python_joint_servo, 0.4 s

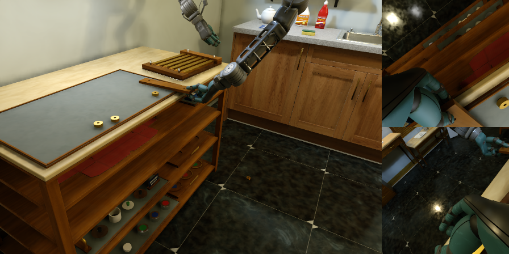R joints -52 24 -44 127 20 -57 16, -67 42 976, -74 32 -58, 63 62 -46, 26, tips 15 27 124, 24 67 125, 6 67 125, -10 40 66. L joints 13 49 -67 74 133 -35 60, 345 183 842, 14 -99 -4, 0 -4 100, 5, tips 15 -34 124, 25 -55 125, 7 -55 125, -10 -43 56. Torso joints 579. Base. Camera 1216 851 1295, -69 -52 -50, -62 78 5
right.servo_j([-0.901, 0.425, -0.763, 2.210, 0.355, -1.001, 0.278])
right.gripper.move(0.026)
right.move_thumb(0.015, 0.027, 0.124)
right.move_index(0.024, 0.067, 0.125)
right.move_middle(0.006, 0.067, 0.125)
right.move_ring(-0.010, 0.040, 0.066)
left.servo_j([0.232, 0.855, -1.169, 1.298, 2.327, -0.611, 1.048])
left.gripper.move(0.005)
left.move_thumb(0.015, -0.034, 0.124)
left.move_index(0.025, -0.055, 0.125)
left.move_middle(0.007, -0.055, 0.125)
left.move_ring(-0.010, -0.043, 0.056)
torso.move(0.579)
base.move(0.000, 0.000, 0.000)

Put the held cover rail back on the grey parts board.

right.move_index(0.024, 0.067, 0.126)
right.move_middle(0.006, 0.067, 0.126)
left.servo_j([0.226, 0.835, -1.163, 1.268, 2.330, -0.618, 1.031])
left.gripper.move(0.000)
left.move_thumb(0.021, -0.078, 0.098)
left.move_index(0.018, -0.034, 0.114)
left.move_middle(0.004, -0.032, 0.110)
left.move_ring(-0.010, -0.042, 0.056)
